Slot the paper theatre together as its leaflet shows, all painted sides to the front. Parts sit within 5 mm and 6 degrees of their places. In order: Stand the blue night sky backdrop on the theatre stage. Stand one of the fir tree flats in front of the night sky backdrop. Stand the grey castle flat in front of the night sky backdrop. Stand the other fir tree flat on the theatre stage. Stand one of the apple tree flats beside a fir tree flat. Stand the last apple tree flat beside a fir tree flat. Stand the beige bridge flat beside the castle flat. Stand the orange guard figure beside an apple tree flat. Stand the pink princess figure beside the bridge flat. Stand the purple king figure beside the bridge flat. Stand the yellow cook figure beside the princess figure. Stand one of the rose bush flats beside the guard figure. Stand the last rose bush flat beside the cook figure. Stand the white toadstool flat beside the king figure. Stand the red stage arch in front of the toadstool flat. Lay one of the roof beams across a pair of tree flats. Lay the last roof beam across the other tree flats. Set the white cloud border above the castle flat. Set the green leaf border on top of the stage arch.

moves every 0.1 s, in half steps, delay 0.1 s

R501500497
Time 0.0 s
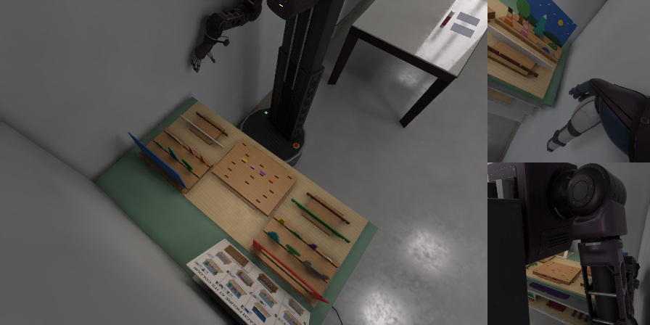C565 R448732486500600500419500441080t513490603i518589604m503590605r489590602l476588586e503706554

B501501503
B504505511
R501500497 B508510523
B513514535
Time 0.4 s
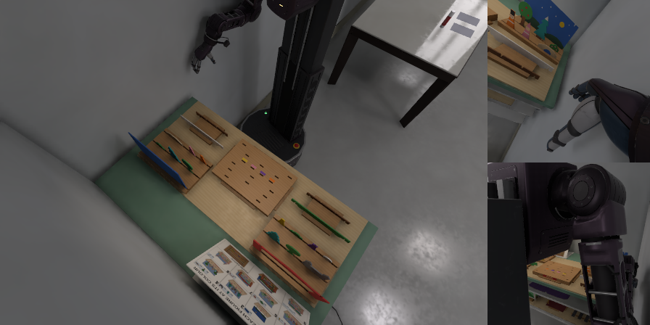C565 R449732481500600499421500439080t513490603i518589604m503590605r489590602l476588586e502707549

B517519545
B520523554
B522527562
B524530569
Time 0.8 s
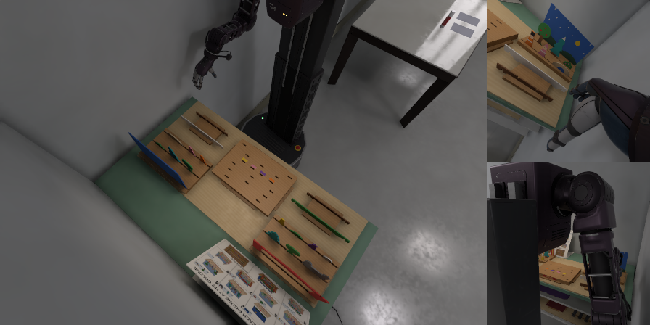C565 R454732453500600500431500427080t513490603i518589604m503590605r489590602l476588586e496707529

B526532574
B526533577
B528535580
B528535581
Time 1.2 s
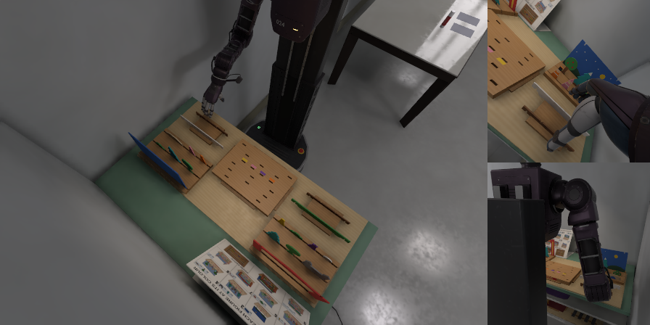C565 R470732414500600500450500414080t513490603i518589604m503590605r489590602l476588586e493707498

B527533577
B525532574
B524530569
B522527563
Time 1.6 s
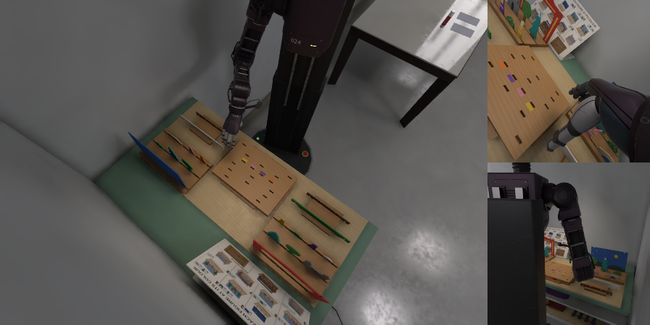C565 R493732380500600500470500405080t513490603i518589604m503590605r489590602l476588586e497706468

B520523555
B516519545
B512514534
B509510524
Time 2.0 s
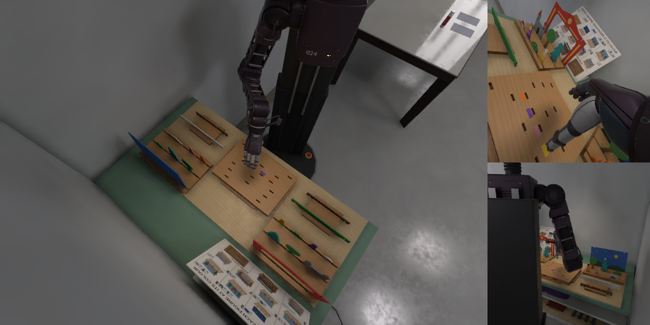C565 R511732362500600500483500401080t513490603i518589604m503590605r489590602l476588586e503706450

B505505513
hold
hold
hold
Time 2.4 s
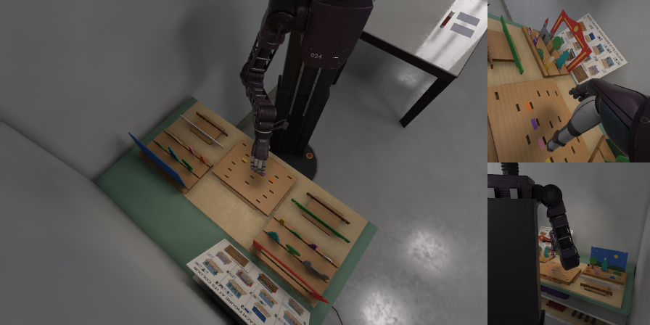C565 R514732360500600500486500401080t513490603i518589604m503590605r489590602l476588586e504706447

hold
hold
R499500498t500501500i500499500m500499500r500499500l500499500
R479496500500502500500t500512501i500488501m500488500r500488500l500491504
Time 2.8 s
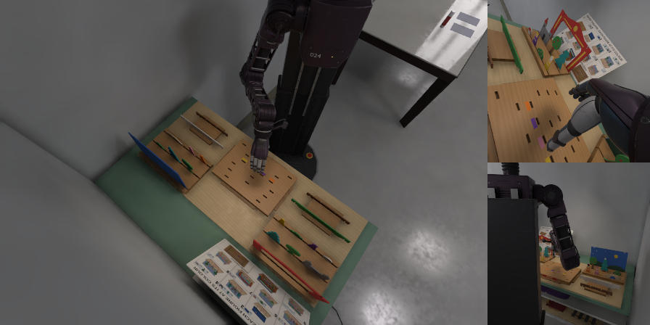C565 R514732360500600500486500401080t513490603i518589604m503589605r489590602l476587586e504706447

R456494504500506500500t500511501i500486501
R430492505500510500500t500514500i500487500m500488500r500489500l500493504
R407490507500512500500t500512500i500489500m500488500r500489500l501486503
R394486507500514500500t500513500i500488500m500488500r500488500l501482502
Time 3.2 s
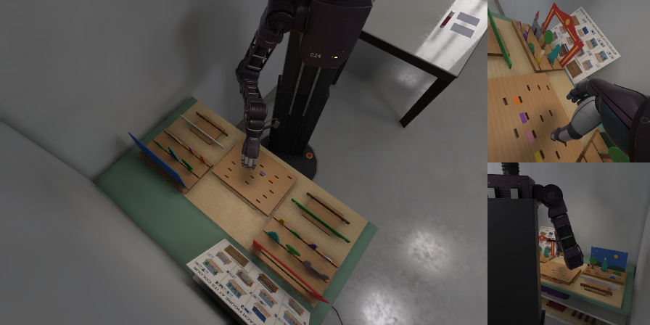C565 R501731361500600500480500402055t513506604i518572605m503574605r490575602l476576591e497704449

R387484507500514500500t500514500i500488500m500488500r500488500
R387484507501514502500t500512500i500488500m500488500r500488500l500489500
R385484508501514502500t500510500m500488500r500488500l500496500e428458511
R385484508501516502500t500504500i500495500m500495500r500495500l500495500e428452511
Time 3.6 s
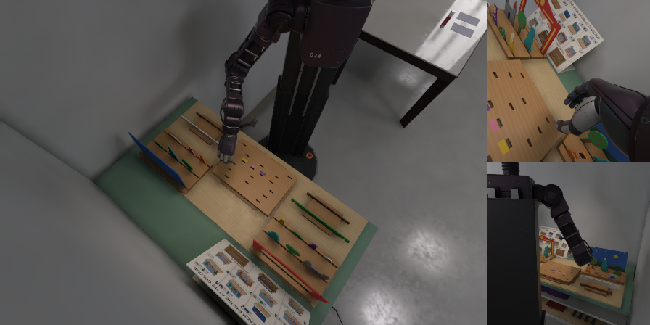C565 R478727363500600500471500404025t513520604i518558605m503559606r490559602l477559592e485698451

R385486508500516500500t500503500i500496500m500495500r500495500
R387486507500516500500t500503499i500497499m500498499
R387484507498514501500t501516495i500491497m500494498
R385482508499514503500t501506498i500496499m500498499
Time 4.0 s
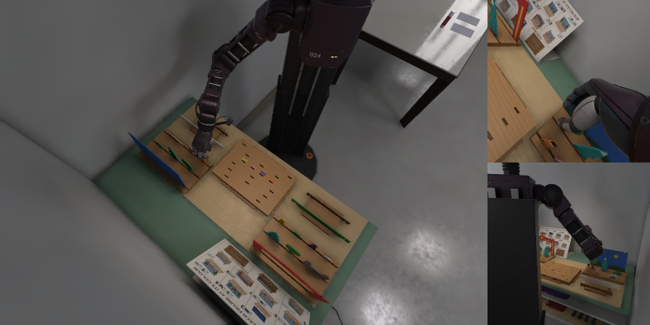C565 R454725365501600500461500408014t513527603i518552604m503554605r490555602l477556592e475690451

R388484508501514502500t502515495i500492498m500496499
R388486508501516502500t500498501i500502501m500500501
R387486507500516500500t499492503i500506502m500502501
R388486506501516502500i500507502
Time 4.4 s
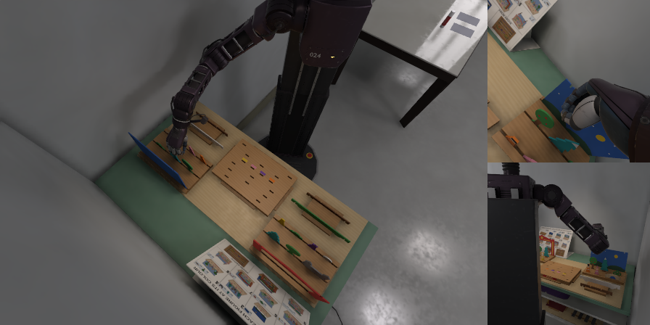C565 R431722366501600500451501413007t513532602i518550604m503552605r490554602l477556592e467683448

R394486503499514503500
R407492498499512503500
R420498492499508503500
R446506487501506502500
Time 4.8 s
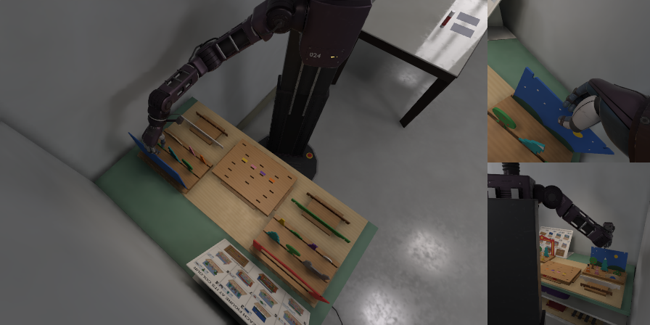C565 R411720366501600500444500417016t513525604i518554605m503554605r490554602l477556592e462678440

R468508484
R486508487
hold
hold
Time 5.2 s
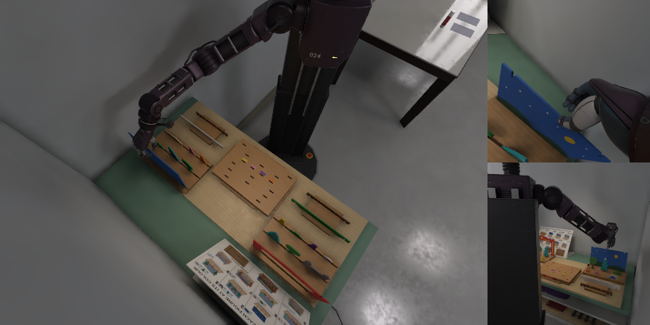C565 R406722364500600500443501418016t513525604i518554605m503554605r490554602l477556592e461676434

hold
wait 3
R504498500
hold
R504498500
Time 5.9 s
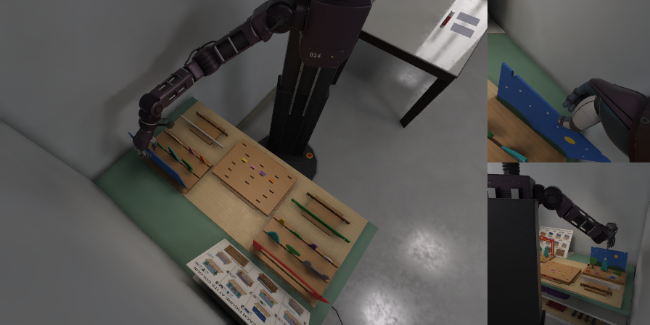C565 R406722364500600500443500418016t513525604i518554605m503554605r490554602l477556592e461676434

hold
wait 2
R503518501
R503540501
R503556501
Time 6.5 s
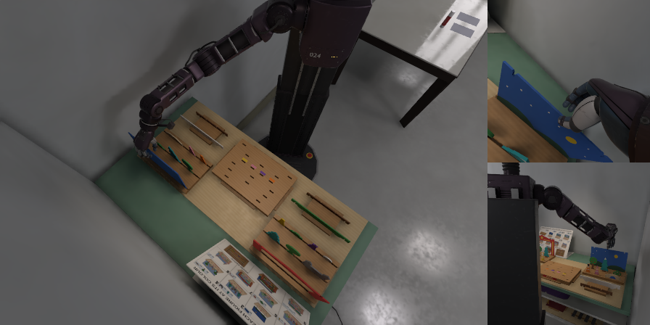C565 R406726364500600500443500418016t513525604i518554605m503554605r490554602l477556592e462677433

R503562501
R503564501
R503562501t500505500i500495500m500495500r500494500l500495500
R504550500
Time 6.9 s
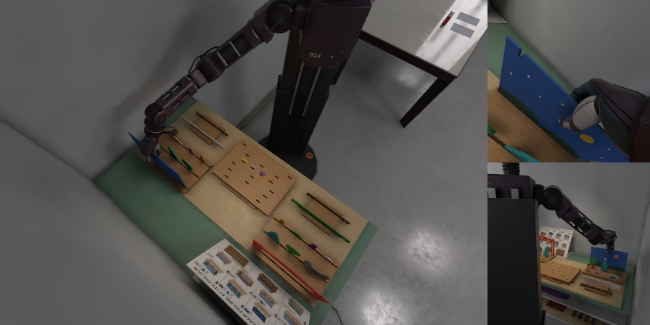C565 R406739364500600500443501418015t513526604i518553605m503553605r489553603l477555592e465680428

R504534500t500505500i500495500m500495500r500494500l500495500
R503518501t500504500i500494500m500495500r500494500l500495500
Rt500504500i500495500m500495500r500494500l500495500
Rt500504500i500494500m500495500r500495499l500494500
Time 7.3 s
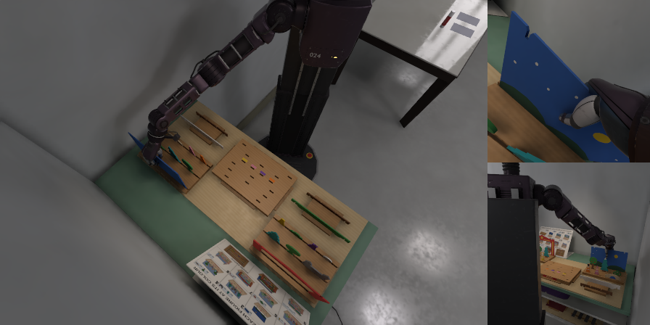C565 R406743364500600500443500418003t513531605i518546606m503546605r489545603l477548592e466681426

Rt500501500i500497500m500500499r500495499l500494500
Rt502516493i499491496m500497498
Rt504531483i498483491m501493496r501496498
Rt506540473i498479487m501490495r501494497
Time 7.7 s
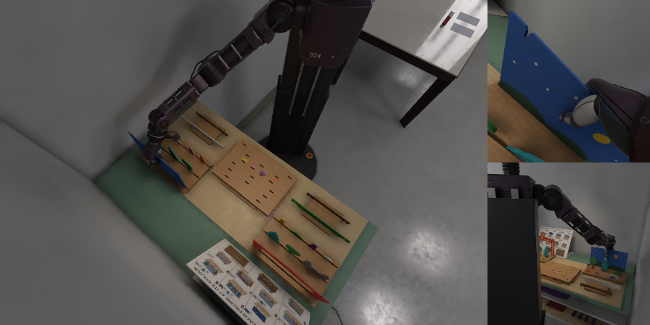C565 R406743364500600500443500418000t513532604i518544606m504544604r489542602l477542592e466681426

Rt506538474
Rt505538474i497477487m500490495l500498500
hold
hold
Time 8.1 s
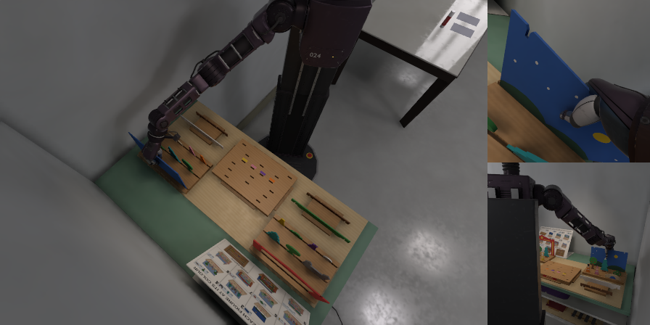C565 R406744364500600501444501417000t514533604i518544605m506543604r489542602l476542592e466681426

Rm498489494l502497499
R503494501
R504476500
R509456495
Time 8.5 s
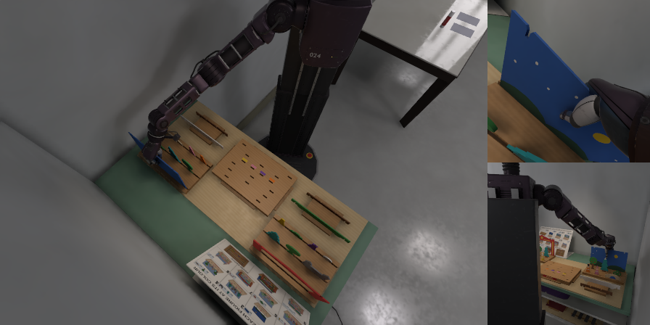C565 R406742364500600501444501417000t513533604i518544605m503543604r489542602l476541592e466681427

R532452475m501490495r502494497l502499499
R561462454
R585478436500498500500
R592488427t505538475i498476486m503492495r501497499l499500500
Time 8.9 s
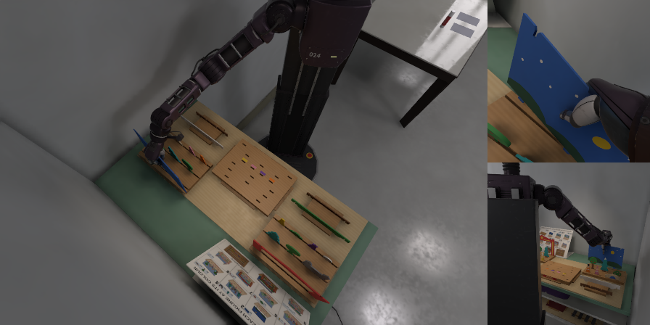C565 R416735356500600501444500417000t514534604i518545606m501542604r490540601l478540591e468683429

R593492424
R593492424499498498500
R594492426499496498500t504537475m499490494
R594492426
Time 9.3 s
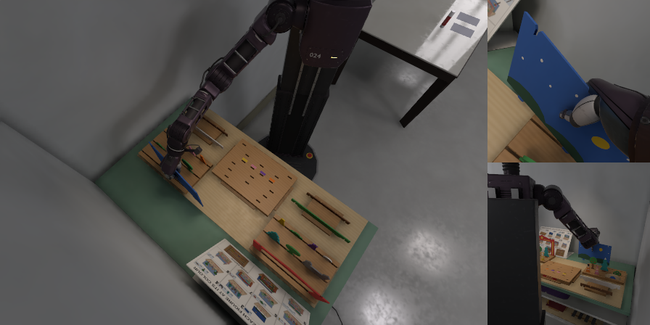C565 R434734341500600501445501417000t515534604i518545606m506543604r490541602l477539591e474688422

R596492425498498501500
R594492426498498501500
R596492430500496500500
R598494438
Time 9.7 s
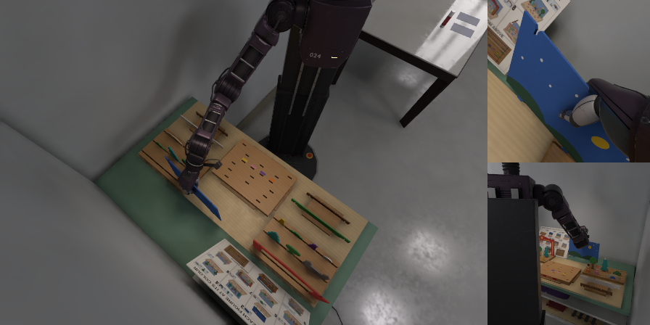C565 R453733326500600500446500416000t515534604i518545606m507543604r490540602l477539591e483691411

R605494459500496500500t503537475m497488493
R613494484
R610494523
R602496555500498500500
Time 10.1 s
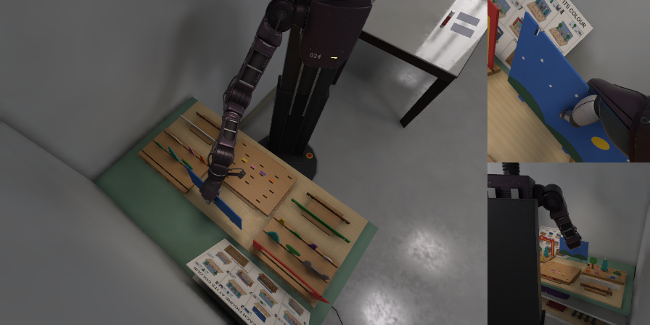C565 R474732322500600500448500415000t515534604i518545606m505543604r490540602l477539591e493696409

R590500573500496500500t503537475m499490494
R579502575
R563504563
R551508549
